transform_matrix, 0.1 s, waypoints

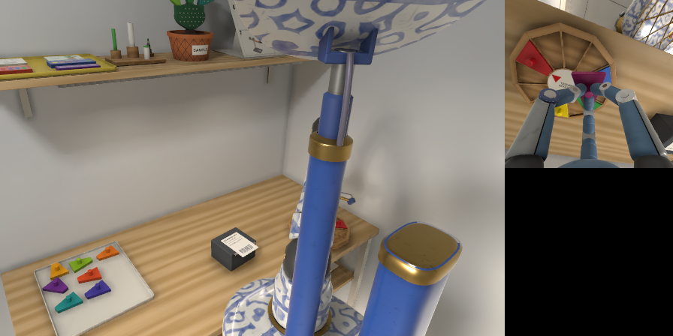R 334 -430 99, 0 1 -100, 21 98 1, 8, tips 0 -13 146, 10 5 146, -10 6 146. Base. Camera -323 517 856, 68 -59 -44, -64 -77 5
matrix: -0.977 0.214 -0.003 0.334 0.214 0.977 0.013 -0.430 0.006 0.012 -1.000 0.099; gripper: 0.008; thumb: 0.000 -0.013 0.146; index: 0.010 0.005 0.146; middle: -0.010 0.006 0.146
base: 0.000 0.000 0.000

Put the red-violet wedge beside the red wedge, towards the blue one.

matrix: -0.999 0.039 0.001 0.310 0.039 0.999 0.005 -0.505 -0.001 0.005 -1.000 0.084; gripper: 0.000; thumb: 0.000 -0.001 0.139; index: -0.004 -0.003 0.137; middle: 0.004 -0.003 0.137
base: 0.001 -0.001 0.001
